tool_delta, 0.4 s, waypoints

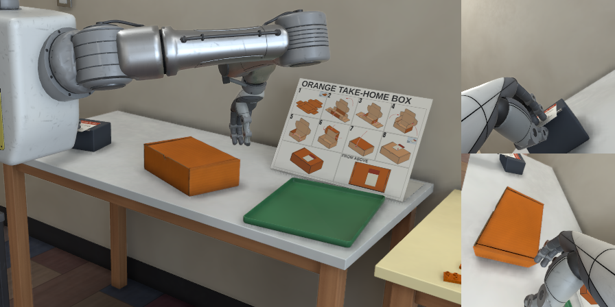R 48 480 1608, 6 97 -24, -26 25 93, 59, tips 12 13 134, 25 88 135, 7 89 135, -12 89 131. L -479 554 1921, 25 69 68, -24 72 -65, 10, tips 16 -36 134, 25 -61 136, 7 -62 135, -11 -60 131. Base. Camera 1394, 1 31 95, 100 -4 0

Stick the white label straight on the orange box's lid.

R500500500500500500501t499500500i500500500m500500500r500500500 L500500500500500500490t501495501i500504500m500502500r500505500 B500500500
